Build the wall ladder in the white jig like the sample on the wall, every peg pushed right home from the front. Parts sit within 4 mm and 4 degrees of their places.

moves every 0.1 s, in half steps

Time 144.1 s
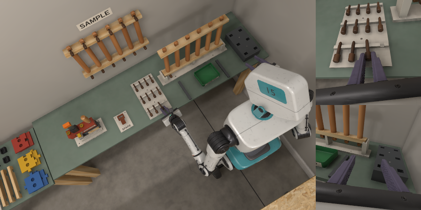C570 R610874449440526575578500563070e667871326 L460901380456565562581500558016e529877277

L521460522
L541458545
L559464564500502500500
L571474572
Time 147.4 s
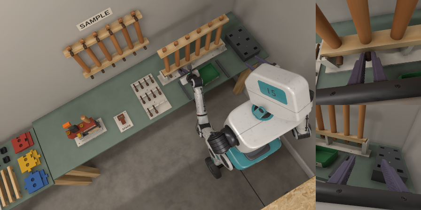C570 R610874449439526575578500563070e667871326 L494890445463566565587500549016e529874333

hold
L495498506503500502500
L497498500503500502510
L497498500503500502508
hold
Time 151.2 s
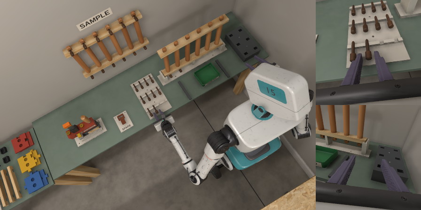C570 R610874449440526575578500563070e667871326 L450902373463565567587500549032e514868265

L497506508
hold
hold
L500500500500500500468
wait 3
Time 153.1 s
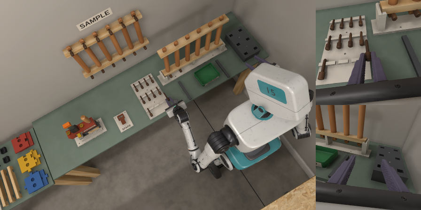C570 R610874449440526575578500563070e667871326 L473891394463564567587498549016e519877282

L580488570502502497500
L580492570501502496500
L580496567502500494500
L581498568505500494500
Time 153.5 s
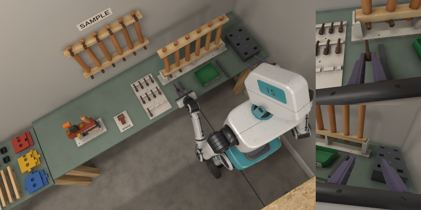C570 R610874449440526575578500563070e667871326 L490890409466565568587494549016e527881297

L581498568505502494500
L581500568503502492500
L583500566503500492500e530498556
L583500566505500494500e511494551
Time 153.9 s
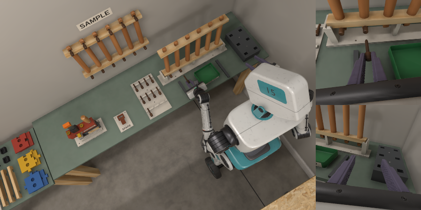C570 R610874449440526575578500563070e667871326 L509890424469564570586489549016e536881310

L577500567505500494500e492492552
L557500570e493488558
L533500569502502494500e490484558
L510500553502502497500e486486545
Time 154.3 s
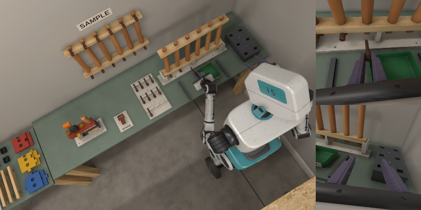C570 R610874449440526575578500563070e667871326 L519889439471564571586485549016e535879322

L493500532e486492527
L493500515500500500500
L496500505
hold
hold
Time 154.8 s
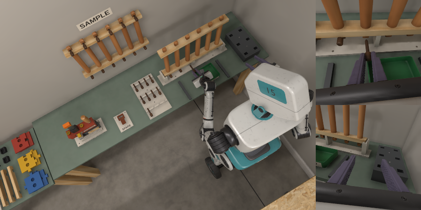C570 R610874449440526575578500563070e667871326 L518890442471564571586485549016e533878326

hold
hold
L495498506500502500500
L491498515
L486498522500504497500
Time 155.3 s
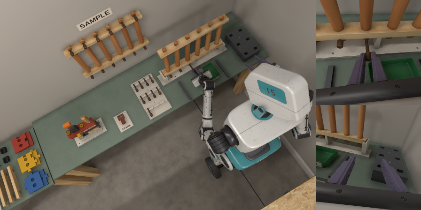C570 R610874449440526575578500563070e667871326 L517889444471564572586485548016e532877327

L486500525
L487498523500502500500
L490500520
L490500520
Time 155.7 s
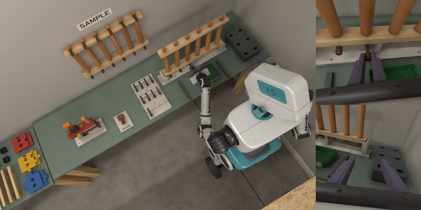C570 R610874449440526575578500563070e667871326 L514889449473564572587484546016e530875331

L487500523
L482500529
L481498534
L482498529
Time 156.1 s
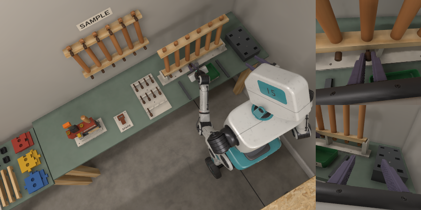C570 R610874449440526575578500563070e667871326 L512889453474565571587484547016e529873335

L486498525
L489498517
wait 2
L495498506
L499498502504500501510
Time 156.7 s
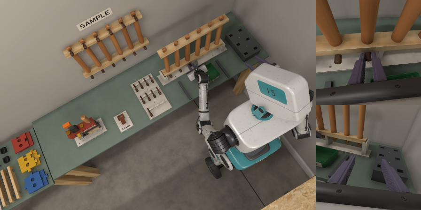C570 R610874449440526575578500563070e667871326 L511889455474565571587484547016e529872337

L499498502502500501508
L499498502502500501500
hold
hold
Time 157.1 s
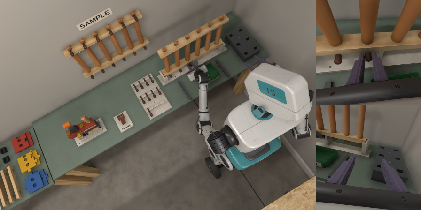C570 R610874449440526575578500563070e667871327 L511889455474564572587484546025e529873336

hold
L500500497
L507500488
L514500473500500500508
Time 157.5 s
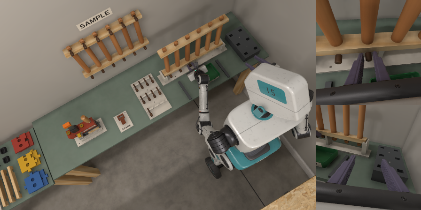C570 R610874449440526575578500563070e667871326 L511889454473564572587484546024e529873335

L519498446
L515496425499500502500
L484498417498500503500
L447500418496500505500e464514432
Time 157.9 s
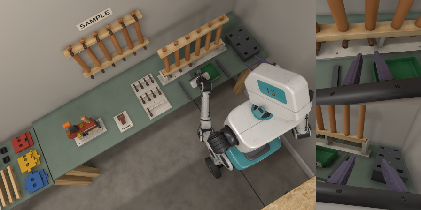C570 R610874449439526575578500563070e667871327 L512888439473564572587485547032e530878323

L430500421498498506500e453508430
L426500422498498506500e455504430
L426502422495500506500
L425502424495500506500
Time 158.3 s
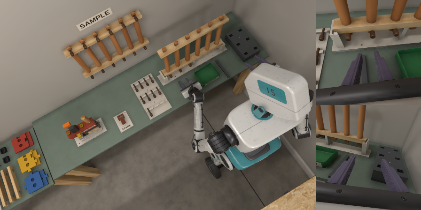C570 R610874449439526575578500563070e667871327 L497889422469565570588490547032e520879308

L425502424498498506500
L426502422498498506500
L428504424498498506500
L428508424496498505500
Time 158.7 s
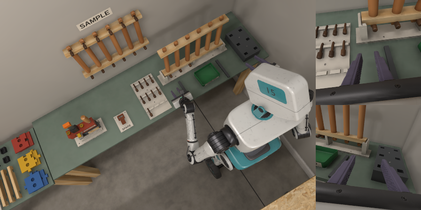C570 R610874449439526575578500563070e667871327 L482889407467564569588494548032e512876290

L428512424
L428514424499498502500
L429516422500498503500
L430518421499500504500
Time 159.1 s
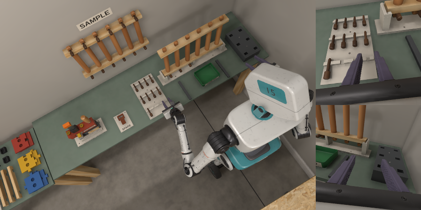C570 R610874449439526575578500563070e667871327 L465892388464564568587497549032e506868272

L430520423
L430520423
L434518426499498502500
L440516433
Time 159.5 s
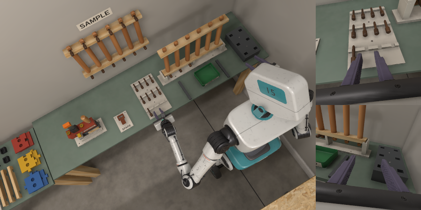C570 R610874449439526575578500563070e667871327 L450896371464564568588499548032e504857256

L456512453499498502500
L472506471
L487504485
L496502495
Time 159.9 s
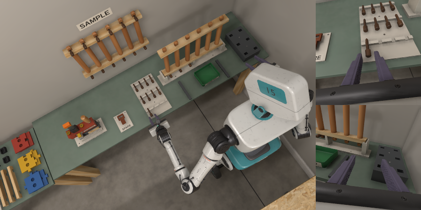C570 R610874449439526575578500563070e667871326 L443898364463564567587499549032e503852252

hold
hold
L498506506
L495512514
